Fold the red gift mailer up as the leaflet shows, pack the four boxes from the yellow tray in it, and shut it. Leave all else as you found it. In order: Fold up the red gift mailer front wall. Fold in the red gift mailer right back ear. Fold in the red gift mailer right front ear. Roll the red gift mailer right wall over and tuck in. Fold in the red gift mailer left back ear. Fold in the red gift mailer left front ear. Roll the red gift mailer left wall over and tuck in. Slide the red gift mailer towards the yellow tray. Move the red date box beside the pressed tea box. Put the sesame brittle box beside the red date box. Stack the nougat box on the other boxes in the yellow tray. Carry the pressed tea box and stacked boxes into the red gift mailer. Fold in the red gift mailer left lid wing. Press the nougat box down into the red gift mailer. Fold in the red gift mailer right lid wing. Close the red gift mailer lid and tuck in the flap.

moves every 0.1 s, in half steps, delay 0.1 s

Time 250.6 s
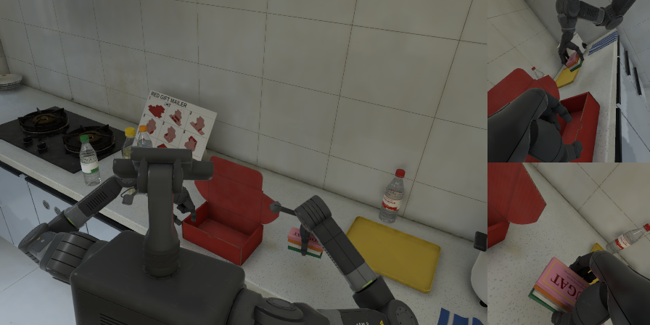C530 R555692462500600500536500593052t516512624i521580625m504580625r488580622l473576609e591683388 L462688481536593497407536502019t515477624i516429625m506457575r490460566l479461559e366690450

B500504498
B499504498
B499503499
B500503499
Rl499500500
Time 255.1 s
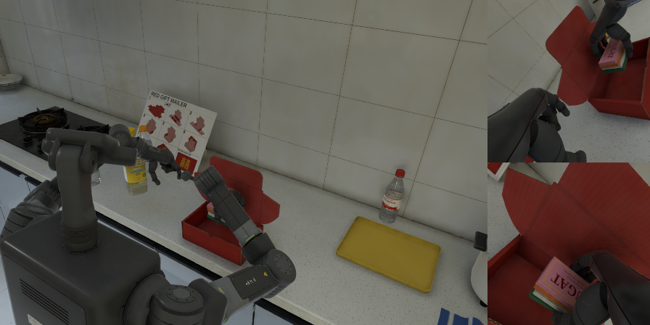C530 R493695497500600500551500586052t516512624i521580625m504580625r488580622l472576609e526681421 L441681528520598505405521476039t515491624i516416625m506457575r490460566l479461559e351681491

hold
R502498496
hold
hold
R500496498t499524496r500497499
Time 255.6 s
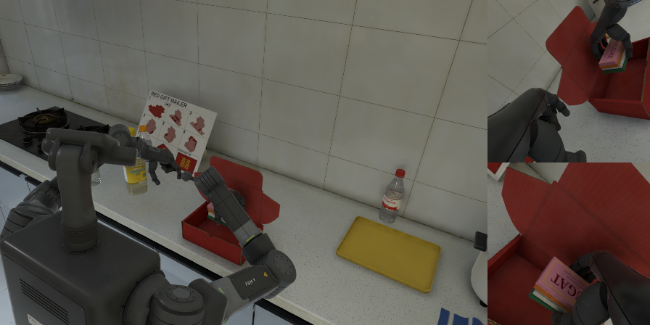C530 R493695497500600500551500586052t516512624i521580625m504580625r488580622l472576609e526681421 L441681528520598505405521477039t515491624i516416625m506457575r490460566l479461559e351681491

hold
R500510498 L504500502500502500500
R498536498 L511504509500504498500
R498556496 L517506515500506498500
R498562496 L519506517500508498500
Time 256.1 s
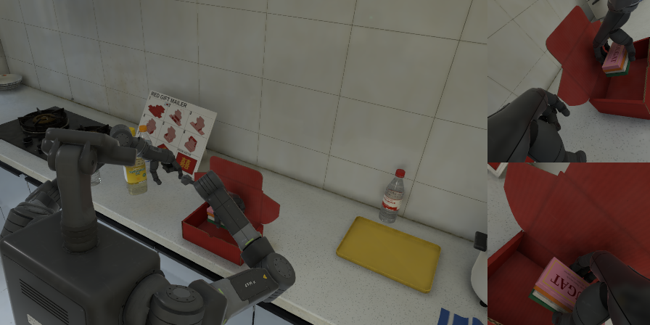C530 R492703498500600500551500586052t515512624i521579625m504580625r488580621l472576609e526685419 L443683530521598505405521479039t515491624i516416625m506457575r490460566l479461559e353681491

R500558498 L519506517500508498500
R500554498 L519506515500508496500
R500542498 L519504517502508496500
R500532496 L519504517502508498500
R500524496e503508492 L519506517500506498500
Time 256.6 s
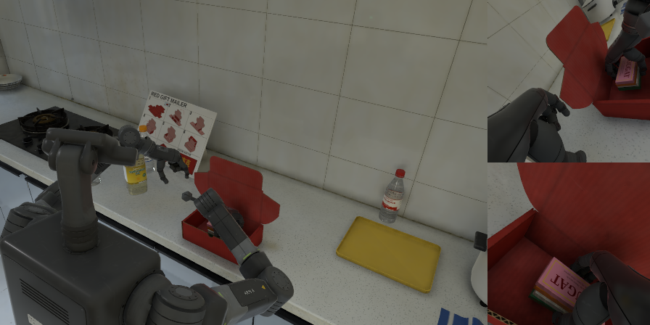C530 R492715498500600500551500586052t515512624i521579625m504580625r488580621l472576609e525691416 L447685535523597503404524486039t515491624i516416625m506457575r490460566l479461559e358682493

R500518498e502504494 L519508515500506498500
R500514498 L519506517500508498500
R500512498 L519504517502508496500
R500510498t501524496 L513504513502506498500
L508500505
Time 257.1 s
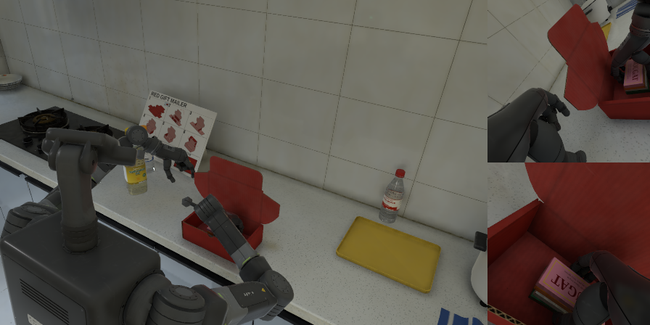C530 R492720498500600501551500586052t515512624i521579625m504580625r488580621l472576609e525692414 L452687540526597502404526493039t515491624i516416625m506457575r490460566l479461559e366682495

L502498500500500500500
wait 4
L502496498
hold
hold
R500508496
hold
L504498494
L521508484
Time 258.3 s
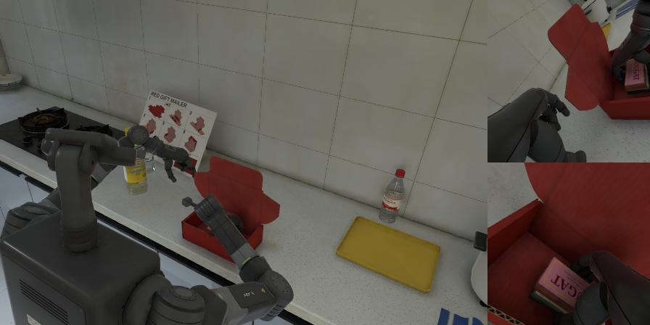C530 R492720498500600500551500586052t515512624i521579625m504579625r488580621l472576609e525692414 L453687540526597502404526493039t515491624i516416625m506457575r490460566l479461559e366682495

Rt502525496r499497500 L534518468
L519514455500494500500
L494508443500488500500
L485500433500484498500
L494498425500482500500i500499500
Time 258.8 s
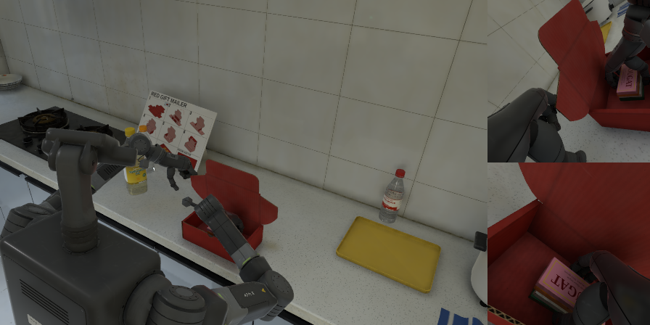C530 R492720498500600500551500586052t515512624i521579625m504579625r487580621l472576609e525692414 L455690530526597503404526487039t515491624i515416625m506457575r490460566l479461559e364686492

L512498425500476500500
L532498426500472500500i500499501
L547498435500468500500
L558498446500466502500
L563498461500464502500
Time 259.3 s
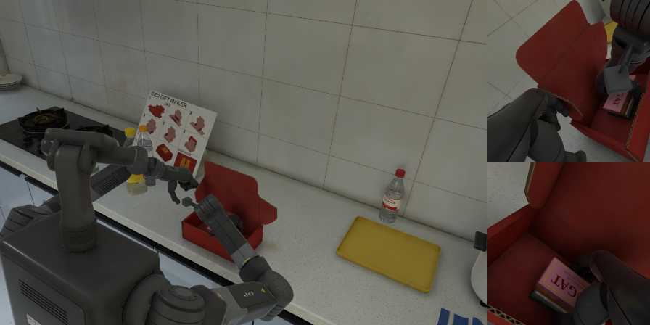C530 R492720498500600500551500586052t515512624i521579625m504579625r487580621l472576609e525692414 L461690513524597510411526463039t515491624i514416626m506457575r490460566l479461559e361690489

L564496479502464500500i502499500
L559496492502466500500
L554496504500472500500
L547498516500480500500
L536498523502488500500i500498499
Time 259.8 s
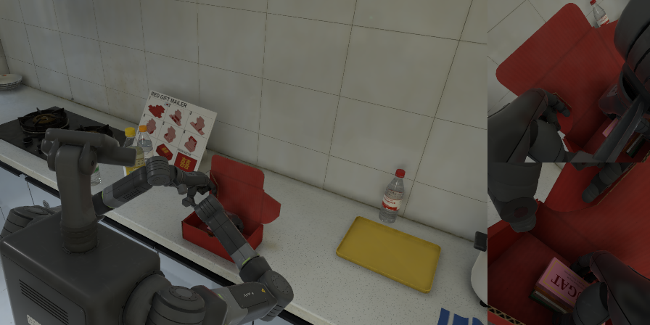C530 R492720498500600501551500586052t515512624i521579625m504579625r487580621l472576609e525692414 L477690511521597516426526438039t515491624i516417626m506457575r490460566l479461559e382692491

L521498518
hold
Li500497500
hold
hold
Li499497500
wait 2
